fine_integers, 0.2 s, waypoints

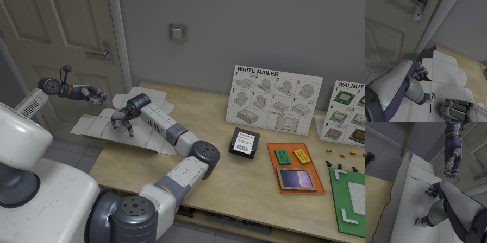R 562 49 16, 1 0 -100, 35 94 0, 76, tips 15 2 125, 21 93 126, 4 93 125, -12 95 121, -28 96 107. L 662 188 71, -1 -86 -51, -90 -21 37, 56, tips 15 -11 124, 21 -82 125, 4 -83 125, -13 -83 122, -28 -85 109. Base. Camera -140 -375 894, 67 15 -72, 24 -97 2
56212,4899,1612,5533,30785,15,7637,1510,161,12459,2074,9303,12570,390,9293,12467,-1217,9514,12126,-2803,9597,10664,66212,18801,7113,18343,-11651,6586,5613,1506,-1143,12442,2150,-8231,12524,441,-8281,12524,-1280,-8349,12192,-2788,-8503,10941,0,0,0

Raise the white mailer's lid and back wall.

56102,4675,443,5498,30858,-36,7877,1506,25,12452,2142,9378,12569,427,9307,12497,-1222,9520,12137,-2801,9595,10670,69143,19378,5992,17820,-9740,6834,5594,1519,-1110,12443,2155,-8244,12523,439,-8290,12520,-1283,-8330,12191,-2788,-8508,10939,-1,0,0
